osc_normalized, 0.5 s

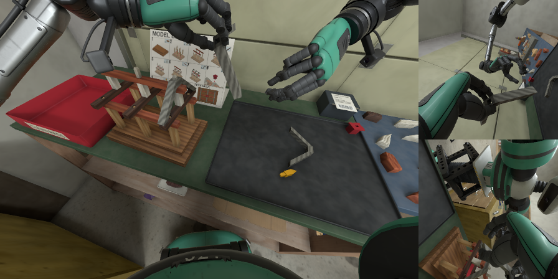R 409 -178 278, 30 70 -64, -94 34 -7, 29, tips 15 25 124, 24 69 125, 7 69 126, -10 40 66, -21 39 59. L 465 -49 350, 42 -66 -62, 35 75 -56, 15, tips 15 -34 126, 21 -64 127, 4 -64 127, -10 -40 67, -22 -39 59. Base. Camera 135 -7 447, 62 -6 -78, -9 -100 1

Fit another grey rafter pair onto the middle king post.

[0.000, 0.000, 0.000, 0.000, 0.000, 0.000, 0.40, 0.000, 0.000, 0.000, 0.000, 0.000, 0.000, 0.000, 0.000, 0.000, 0.000, 0.000, 0.000, 0.000, 0.000, 0.000, 0.249, 0.678, 0.096, 0.636, 0.304, -0.170, 0.99, 0.000, 0.000, 0.000, 0.000, 0.000, 0.000, 0.000, 0.000, 0.000, 0.000, 0.000, 0.000, 0.000, 0.000, 0.000, 0.000, 0.000, 0.000]
